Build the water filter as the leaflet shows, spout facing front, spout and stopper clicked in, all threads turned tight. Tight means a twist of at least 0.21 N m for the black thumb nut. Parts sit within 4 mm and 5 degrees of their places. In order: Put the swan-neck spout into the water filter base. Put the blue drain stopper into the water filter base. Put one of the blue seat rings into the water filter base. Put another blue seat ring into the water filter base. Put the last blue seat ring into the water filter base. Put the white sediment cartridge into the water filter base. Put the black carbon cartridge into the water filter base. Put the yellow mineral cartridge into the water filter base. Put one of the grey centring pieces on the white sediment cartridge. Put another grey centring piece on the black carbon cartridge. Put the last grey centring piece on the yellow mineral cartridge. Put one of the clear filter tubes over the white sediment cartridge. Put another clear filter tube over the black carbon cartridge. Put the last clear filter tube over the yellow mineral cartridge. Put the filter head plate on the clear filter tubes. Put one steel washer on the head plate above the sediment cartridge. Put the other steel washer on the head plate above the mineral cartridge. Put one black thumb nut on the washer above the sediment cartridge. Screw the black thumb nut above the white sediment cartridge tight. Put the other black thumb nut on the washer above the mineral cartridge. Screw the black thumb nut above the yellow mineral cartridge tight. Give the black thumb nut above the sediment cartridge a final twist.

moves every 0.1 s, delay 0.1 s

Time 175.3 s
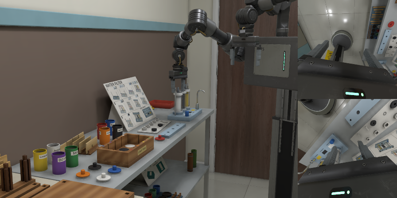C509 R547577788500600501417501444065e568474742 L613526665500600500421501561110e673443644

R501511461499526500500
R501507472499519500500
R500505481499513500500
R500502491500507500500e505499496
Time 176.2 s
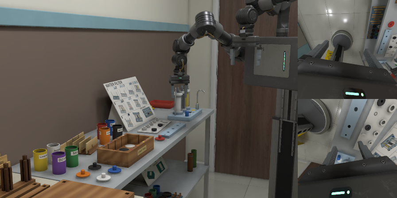C509 R547582771501600500402501479065e576477730 L613526665500600500421500561110e673443644

B500500511
B500500528
R501500498 B500500545
L503500497 B500500554
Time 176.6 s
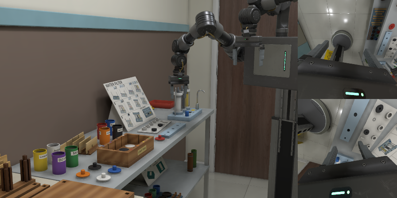C509 R546582764501600500404501474065e577477726 L617526662500600499418501557110e677443643

B500500553
B500500544
B500500526
hold
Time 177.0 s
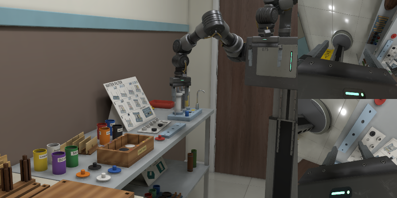C509 R546581742500600501408501460065e582478708 L632527651500600500410500545110e694443642

R498501504 L496500503
L497500502
hold
R501499498
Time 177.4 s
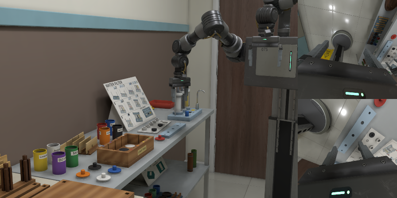C509 R545582743501600500408501460065e583478707 L631526652500600500410501544110e695443642

hold
hold
hold
R497504501500503500500
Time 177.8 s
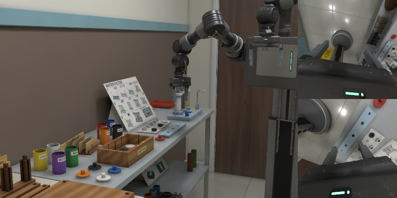C509 R546582742501600500408501460065e583478707 L632526651500600500410500544110e695443642

R494509502500507501500
R490516503500512501500
R488523504500517500500
R486531504499522500500
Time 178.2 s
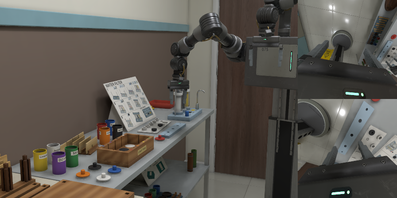C509 R543587743500600500404500472065e580481707 L632526651500600500410500544110e695443642

R486538504499526500500
R490542503500527500500
R493542502500527500500
R496536501500524501500
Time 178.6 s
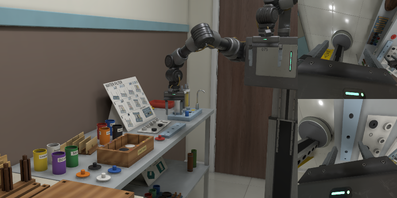C509 R538603744501600500400501510065e571493709 L631526652500600500410500544110e695443642

R499530500500520501500
R500522500500515501500e493514504
R500515500500510500500e495508503
R500507500500505500500
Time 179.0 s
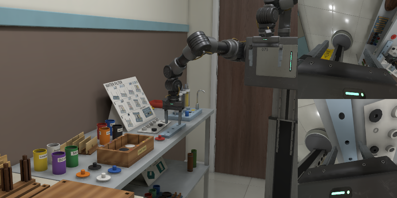C509 R537615745500600500407500537065e566503711 L632527651500600500410500544110e695443642

hold
hold
R501506500
R501513500
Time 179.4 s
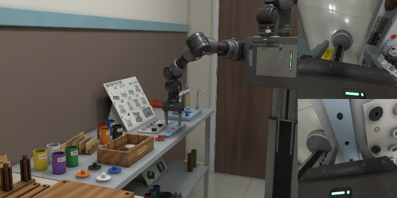C509 R537617745500600500408500539065e566504711 L632526651500600500410500544110e695443642

R500518500
R500518500
R500513500
hold
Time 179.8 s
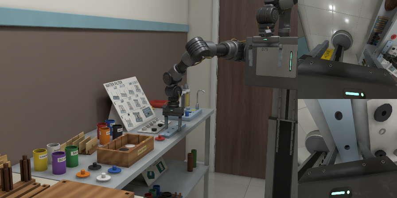C509 R537624745500600500408500539065e565510711 L631527652500600500410500544110e695443642

R501501500
R501500500500500500460
R500500500500500500460
R500500500500500500460
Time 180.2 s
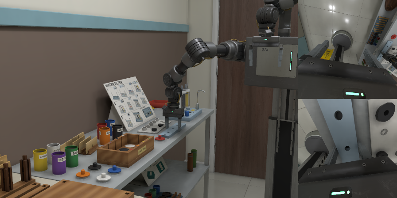C509 R537625744500600500408500539059e565511711 L632526652500600500410500544110e695443642

R500500500500500500490
R500500500500500500490
R500500500500500500490
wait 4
R500493500
R500485500
R500473500
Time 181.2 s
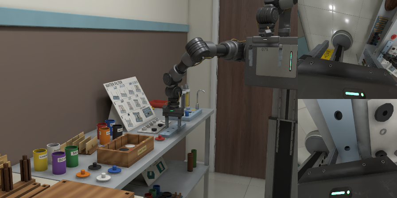C509 R537623745500600500408500539059e565511711 L631527651500600500410501544110e695443642

R501463500
R501453500
R500448501
R500446505
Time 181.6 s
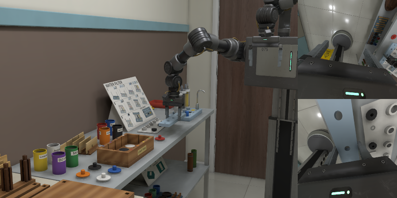C509 R537606744500600500408500539059e568498710 L631526651500600500410501544110e695443642

R499448510
R499452520e504460516
R499457531e498463522
R499462539e493469527
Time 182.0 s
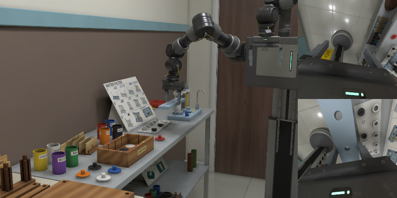C509 R537585751500600500408500539059e571480714 L632527651500600500410500544110e695443642

R499467544e491474528
R501472546e489478530
R503475548e488481533
R504479550e488483534
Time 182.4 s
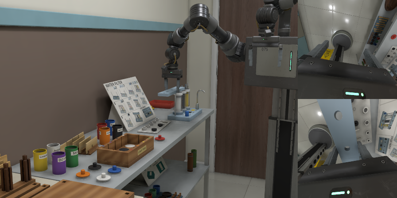C509 R537572770500600500408500539059e568468726 L631526652500600500410500544110e695443642

R506482551e487485536
R507484551e488487536
R508486552e488489538
R510488552e489491540
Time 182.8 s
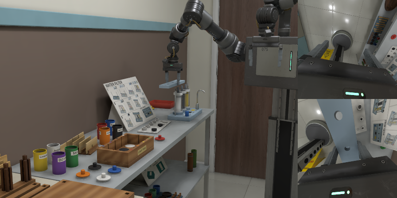C509 R539564791500600500408500539059e562461742 L631527652500600500410500544110e695443642

R512489552
R514492552
R516494551
R517497551
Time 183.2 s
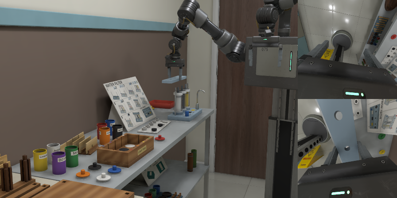C509 R544561814500600500408500539059e558458759 L631526652500600500410500544110e695443642

R518500551
R520504550
R521509547
R519515540e496510543
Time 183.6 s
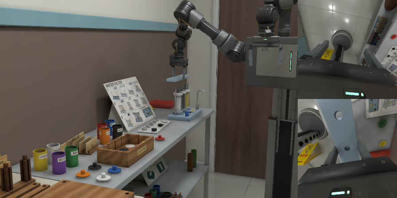C509 R552562835500600500408500539059e554459779 L631526652500600500410500544110e695443642

R515519531
R509518518
R504514508
R502508502
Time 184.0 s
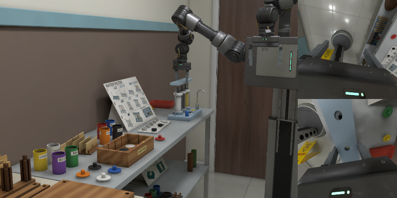C509 R557569847500600500408500539059e552464794 L632526652500600500410500544110e695443642

hold
R500499499500499500500
hold
hold
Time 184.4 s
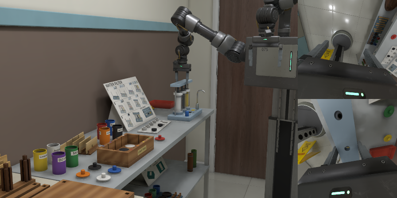C509 R558571847500600500408500538059e551466796 L632526651500600500410500544110e695443642

R501500499
R501501499
R501502499
R500504500
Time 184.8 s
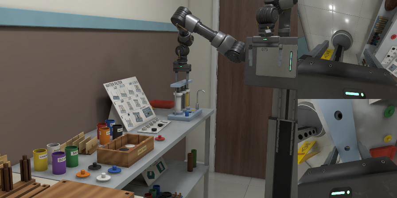C509 R558572847500600500408500538059e551466796 L631526652500600500410500544110e695443642

R500505500
R501505500
R501505500
R501504500
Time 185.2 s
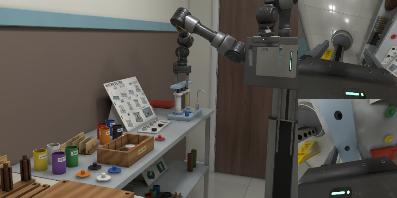C509 R558574847500600500408500538059e551467797 L631526652500600500410500544110e695443642

R500504500
R500504500
R500505500
R500505500
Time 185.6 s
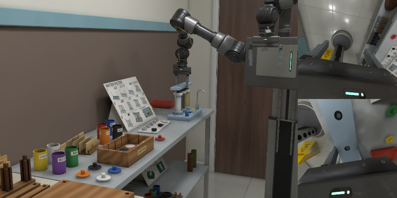C509 R558576847500600500408500538059e550469798 L631526652500600500410500544110e695443642

R501505499
R501505499
R500505499
R500506499
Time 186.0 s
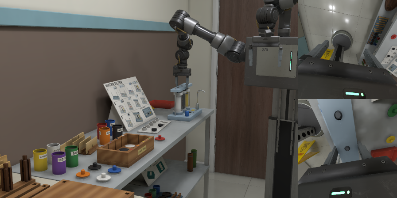C509 R558579847501600501408500538059e549471798 L632526651500600500410500544110e695443642

R500506500
R500504500
R501502500
hold
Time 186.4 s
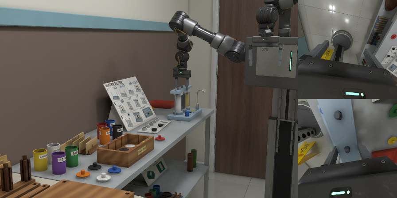C509 R558581847500600500408500539059e549472799 L631526652500600500410500544110e695443642

R501500500
hold
R500500501500500500510
R500500500501500500507
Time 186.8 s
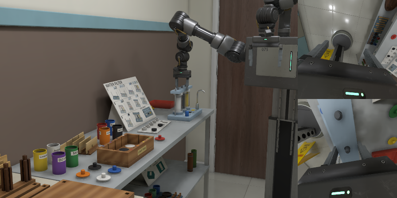C509 R558582847500600499408500538059e549472800 L632526652500600500410500544110e695443642

R501500500
hold
hold
hold
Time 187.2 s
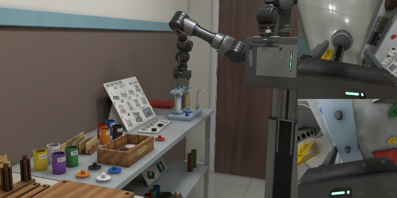C509 R558582847500600500408500538066e548472800 L632526651500600500410500544110e695443642

R500493500
R500485500
R499475497
R496468491499499500460
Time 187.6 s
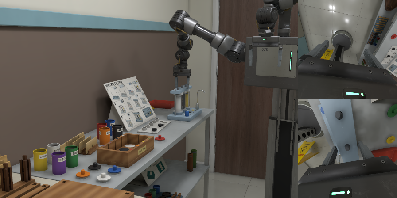C509 R558578847500600500408500538066e549471798 L631526652500600500410501544110e695443642

R491468479499497499500
R485473466500495499500
R480484457500494500500
R477495453500494500500
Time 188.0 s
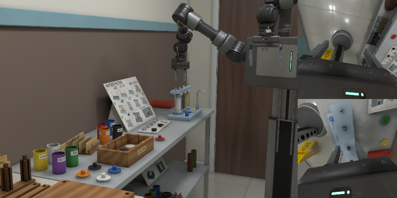C509 R553565836500600500406500534039e552462786 L632526652500600500410500544110e695443642

R477504452500495500500e503499459
R478509453500494500500
R479512454499494500500
R479515454499494500500
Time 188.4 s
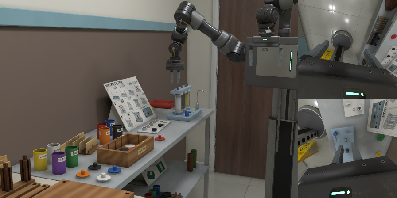C509 R543567816501600500403500525026e553462767 L632526652500600500410500544110e695443642

R478517454500494500500
R479519455500494500500
R479520456500495501500
R479521457499495501500
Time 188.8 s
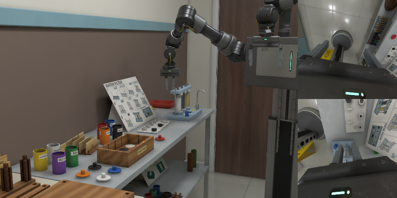C509 R534575796501600500401501517026e554468752 L631527651500600500410500544110e695443642

R480523457499494500500e501516476
R481524458500494500500
R481526459500494501500
R481527459500494501500
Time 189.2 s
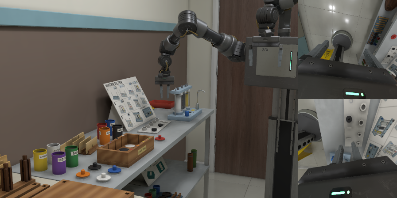C509 R526585778501600500400501508026e554475740 L632526652500600500410500544110e695443642

R481529459500494500500
R482531461499495500500
R483533464499495500500
R484535466500494501500
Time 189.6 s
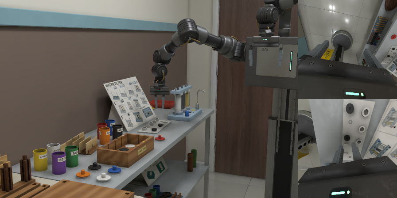C509 R518598761501600500400501500026e554487731 L632527651500600500410500544110e695443642

R486534472500495501500
R490532479500496501500e498534491
R494524488e499529493
R497517494499499500500
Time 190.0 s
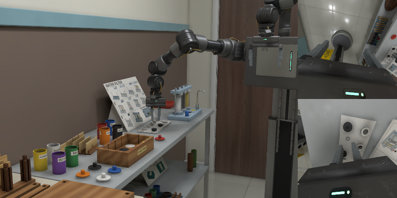C509 R512613750501600501400501493026e553500727 L631526651500600500410500544110e695443642

R499508498
R500503500
hold
hold
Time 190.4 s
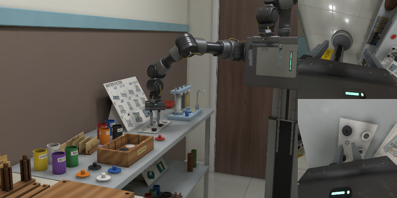C509 R512616749501600500400501493026e552505726 L632526652500600500410500544110e695443642

R501505501
R501512501501500501500
R501517501
R500516500e500516498
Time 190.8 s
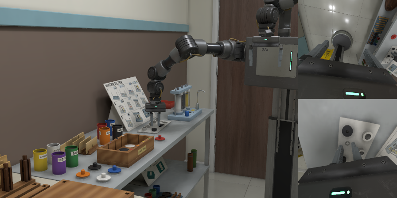C509 R512619749500600500400500493026e552507726 L632526652500600500410500544110e695443642

R500511500e501516498
R500505499e502510497
Re502505497
hold
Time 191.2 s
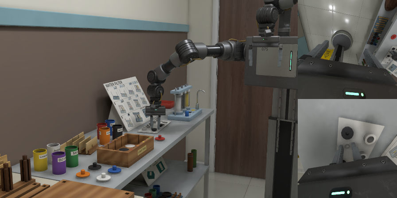C509 R512623749500600501400500493026e553513725 L631526652500600500410500544110e695443642

hold
hold
R500500501500500500474
hold
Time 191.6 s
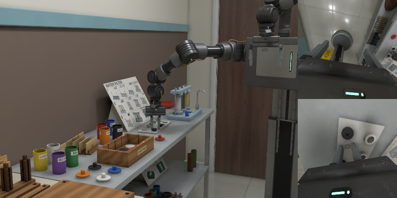C509 R512623749500600500400500493026e553514725 L632526652500600500410500544110e695444643

hold
hold
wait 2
R500494500
R500486500
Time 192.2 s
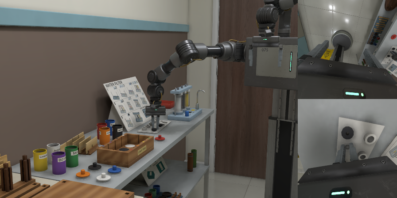C509 R512623749500600501400500493014e553513725 L632526651500600500410500544110e695444643

R501476502500499500500
R503468505500496500500
R507461514500490500500
R512459522500485500500
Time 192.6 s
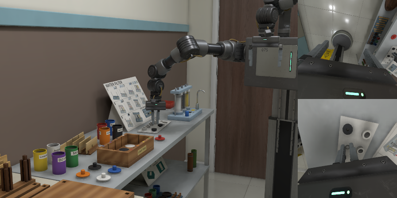C509 R513614750499600500400500491014e554506724 L631527651500600500410501544110e695444643

R515461530500482499500
R517464534500481499500
R518467537500481499500
R519469538500481499500
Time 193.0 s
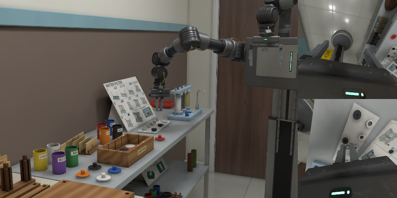C509 R518597762499600500406499466014e556495725 L632526651500600500410500544110e695444643

R519471539500481499500
R520472540500481500500
R521474541500481500500
R521475541500481500500
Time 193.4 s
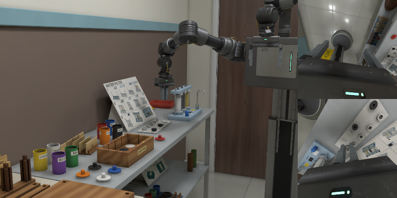C509 R527584779500600500419500441014e554487731 L632526651500600500410500544110e695444643

R521477542501481499500
R521479543501481499500
R522481544500481500500e491483534
R522484544500481500500
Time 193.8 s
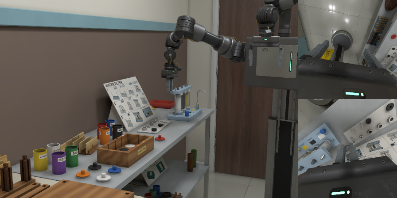C509 R535574796500600500438500421014e551481742 L632526652500600500410500544110e695444643

R520490540500483499500
R517496534500486499500
R511502523500490500500
R506507512501495500500
